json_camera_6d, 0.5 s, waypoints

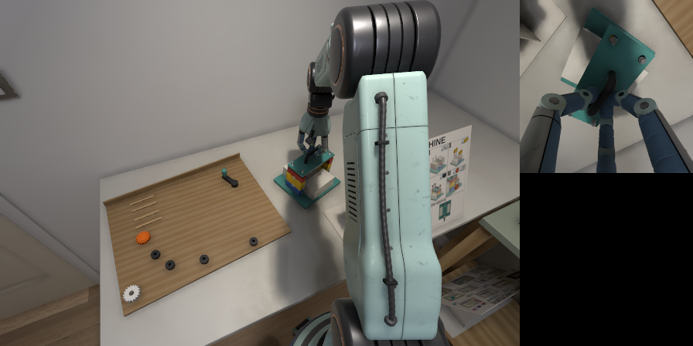R 165 -70 826, 2 68 73, -65 -55 52, 4, tips 0 -18 146, 5 3 146, -6 3 146. Base. Head -39 48. Camera 721, 0 -67 -74
{"arm": {"position": [0.165, -0.070, 0.826], "rotation": [-0.757, 0.490, -0.433, -0.653, -0.547, 0.523], "gripper": 0.004, "thumb": [0.000, -0.018, 0.146], "index": [0.005, 0.003, 0.146], "middle": [-0.006, 0.003, 0.146]}, "base": [0.000, 0.000, 0.000], "head": [-0.680, 0.838]}

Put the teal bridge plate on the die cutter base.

{"arm": {"position": [0.165, -0.067, 0.831], "rotation": [-0.757, 0.490, -0.433, -0.653, -0.547, 0.523], "gripper": 0.005, "thumb": [0.000, -0.002, 0.139], "index": [-0.014, -0.007, 0.132], "middle": [0.013, -0.008, 0.132]}, "base": [0.000, 0.000, 0.000], "head": [-0.678, 0.838]}
